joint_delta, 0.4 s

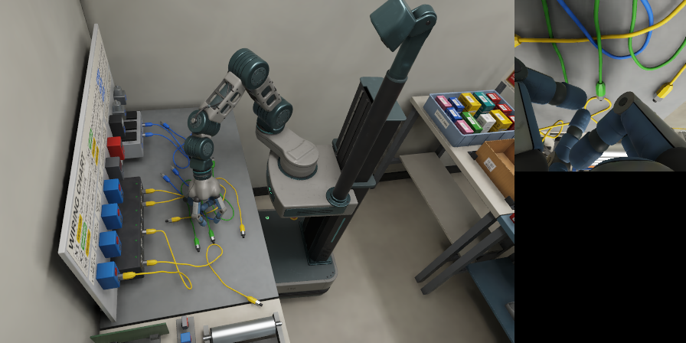R joints 53 -87 24 115 -26 29 -97, 410 198 884, -9 41 -91, -82 49 30, 43, tips 0 -31 128, -24 0 98, 0 31 157, -31 0 157. Torso joints 571. Base. Camera 415 835 1916, -15 -62 -77, -99 12 10

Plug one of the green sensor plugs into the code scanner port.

R497498514502506484494499t500500500i500500500m500500500r500500500 B500500500
